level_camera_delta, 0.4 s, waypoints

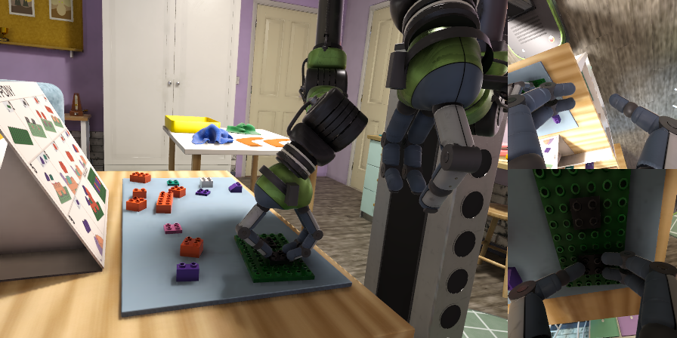R 56 255 531, 0 100 0, 97 0 24, 21, tips 0 -18 128, 12 20 131, -12 20 131. L 160 88 325, 0 100 0, -7 -1 -100, 44, tips 0 31 130, 12 -30 131, -12 -30 131. Base. Camera 278, 2 21 98, 100 -7 0

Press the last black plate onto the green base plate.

R500513500500500500485t500505498i500496498m500496498 L500500500500500500499t500500500i500500500m500500500 B500500500
